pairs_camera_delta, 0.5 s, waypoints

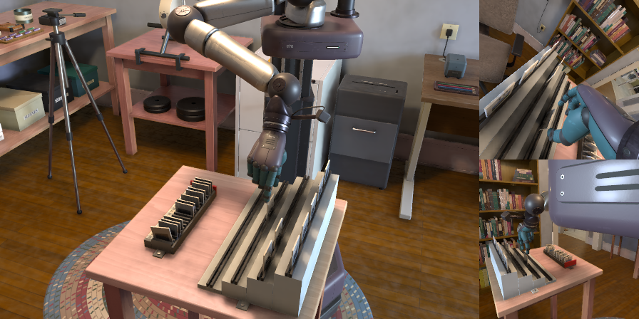R 74 71 1067, -2 86 51, -35 47 -81, 34, tips 15 13 124, 15 80 125, 6 43 74, -10 40 66, -22 40 59. Base. Camera 720, 2 -86 -51

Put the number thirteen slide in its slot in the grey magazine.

position x=-1 y=+25 z=+15 rotation rx=-0.1 ry=+0.6 rz=+0.3 grip=+1 thumb thumb_x=+0 thumb_y=-1 thumb_z=+0 index index_x=+0 index_y=+0 index_z=+0 middle middle_x=+0 middle_y=+0 middle_z=+0 ring ring_x=+0 ring_y=+0 ring_z=+0 little little_x=+0 little_y=+0 little_z=+0
